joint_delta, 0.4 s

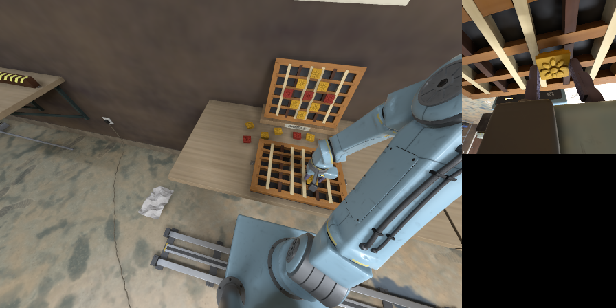R joints 22 24 16 139 -27 22 8, 390 -47 57, 0 0 -100, 0 -100 0, 43. Torso joints 528. Base. Camera 11 202 656, 57 14 -81, 24 -97 0

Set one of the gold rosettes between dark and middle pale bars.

R495505494499498497506491 B500500500
